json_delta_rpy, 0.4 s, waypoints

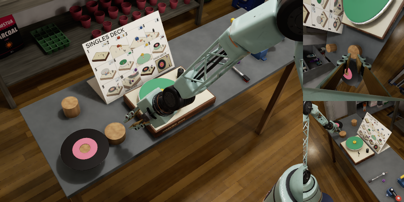R 660 428 166, 51 27 -81, -80 -19 -57, 25. Camera 0 806 1207, 52 -38 -76, -58 -81 1

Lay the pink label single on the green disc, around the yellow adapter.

{"arm": {"position": {"x": -64.6, "y": 151.9, "z": -34.1}, "rotation": {"roll": -1.5, "pitch": -16.5, "yaw": 3.4}}}
